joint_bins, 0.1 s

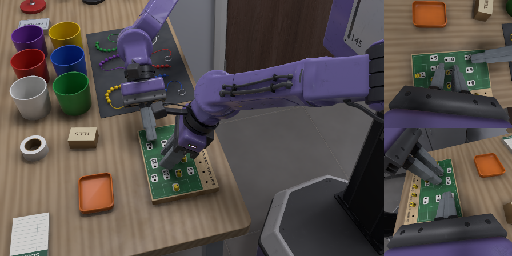R joints 93 50 65 86 139 48 -94, 573 -135 34, 14 78 -61, 99 -16 1, 0. L joints 118 1 47 91 79 41 58, 562 -58 37, 46 -21 -86, -41 -91 0, 21. Torso joints 672. Camera 738 522 773, -25 -63 -73, -92 39 -2

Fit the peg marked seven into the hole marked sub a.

128 128 128 128 128 128 128 0 127 128 128 127 128 128 127 57 128
